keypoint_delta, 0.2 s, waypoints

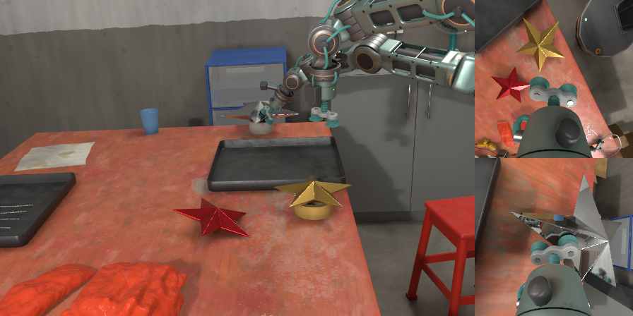R 70 560 1838, -54 78 33, -29 -53 79, 40. L 173 364 1132, 1 99 11, 64 8 -76, 40. Camera 639, -2 36 93, 100 7 0

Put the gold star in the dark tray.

R507486494500499498500499498 L500500500
